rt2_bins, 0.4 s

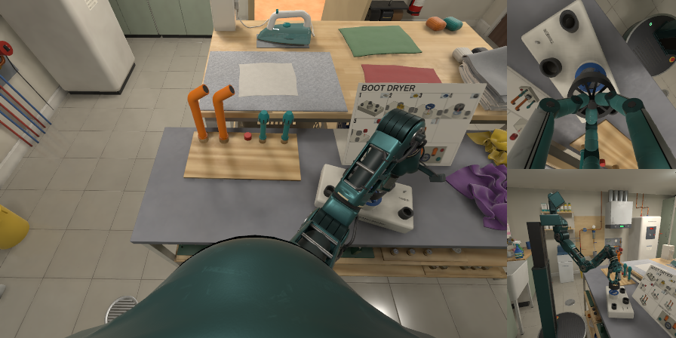R 432 -353 972, 0 1 -100, -26 96 1, 12, tips 0 -13 152, 13 7 152, -13 7 152. Base. Camera 100 0 1535, 55 1 -84, 1 -100 0

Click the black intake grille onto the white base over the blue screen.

0 123 119 119 128 128 123 255 128 127 128 128 129 128 128 128 128 128 128 128
